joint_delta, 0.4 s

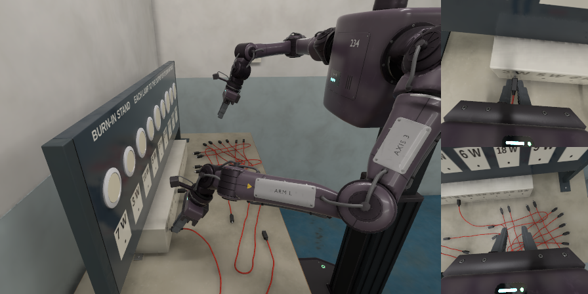R joints 50 86 -54 120 -66 -17 119, 462 -368 260, 41 -1 -91, 0 -100 1, 30. L joints 26 20 -44 77 -16 -57 60, 613 112 62, 55 0 -83, 0 -100 0, 12. Torso joints 848. Base. Camera 495 669 596, -3 -90 -43, -100 3 -1

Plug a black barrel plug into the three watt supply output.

R501492500491496499497500 L522483502460501516491488 B500500500
